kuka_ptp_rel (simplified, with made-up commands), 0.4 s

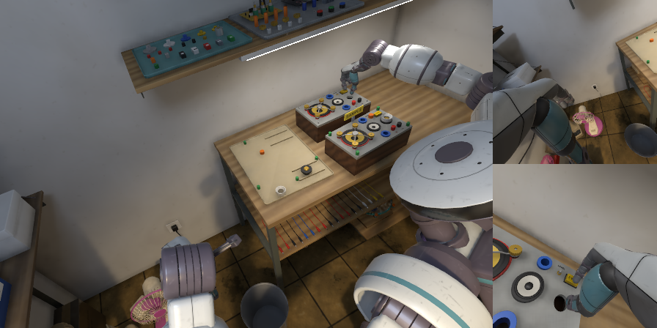R joints 138 79 -94 83 75 -64 28, 784 -693 142, 1 0 -100, 94 -35 1, 16, tips 21 32 153, 23 82 154, 8 55 92. L joints 38 82 41 129 88 -99 33, 513 456 293, 0 0 -100, -100 0 0, 119, tips 21 14 152, 30 -130 154, 6 -130 154. Torso joints 270. Base. Camera 130 503 944, 59 -42 -69, -69 -71 -16

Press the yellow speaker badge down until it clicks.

R: PTP_REL {A1 -2.39, A2 -0.17, A3 -0.38, A4 -1.05, A5 0.01, A6 2.41, A7 -0.28}
R: GRIP(16.5)
R: SET_middle({middle_x 0.1, middle_y -0.2, middle_z 1.1})
L: PTP_REL {A1 -0.15, A2 0.89, A3 -0.58, A4 -0.08, A5 0.14, A6 0.79, A7 0.43}
